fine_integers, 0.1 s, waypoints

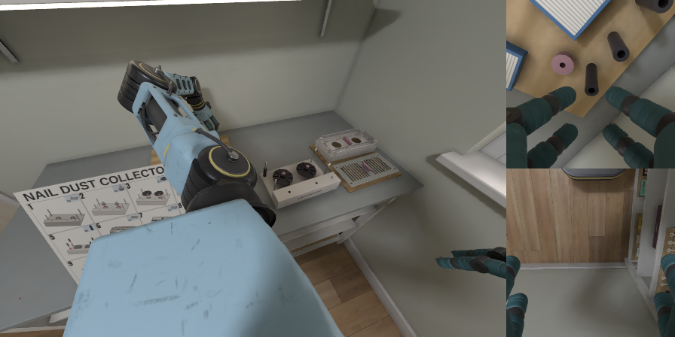R 411 -21 275, 0 0 -100, 0 100 0, 112, tips 19 -66 131, 19 66 131, -19 66 131, -19 -66 131. L 85 793 87, 19 12 -97, -54 84 0, 23, tips 19 20 131, 19 -20 131, -19 -19 131, -19 19 131. Base. Head 72 49. Camera 76 77 579, 20 63 -75, 95 -30 0
41064,-2145,27486,-2,-31396,13,11170,1856,-6584,13116,1857,6568,13122,-1857,6568,13122,-1857,-6569,13122,8544,79264,8750,-8255,28031,951,2343,1852,1994,13130,1857,-1969,13075,-1857,-1928,13110,-1857,1931,13100,0,0,0,12620,8510

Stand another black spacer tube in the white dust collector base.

41048,-2132,27498,-1,-31407,0,11170,1856,-6583,13116,1857,6567,13123,-1857,6567,13123,-1857,-6567,13123,8884,79516,8145,-8253,28077,927,2371,1851,1910,13136,1857,-1971,13020,-1857,-2001,13104,-1857,2008,13095,11,1,-4,12615,8510
